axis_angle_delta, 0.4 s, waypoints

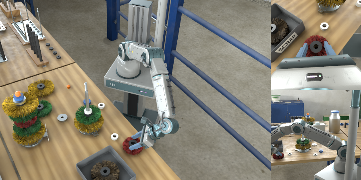R 619 211 843, 9 -70 -71, -99 -13 1, 59. Base. Camera 1478 436 1944, -73 -20 -65, -30 95 5

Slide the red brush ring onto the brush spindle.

position: 0.0 0.0 0.1; rotation: 0.79 -0.52 0.31 0.1; gripper: 1.9
base: 0.0 0.0 0.0
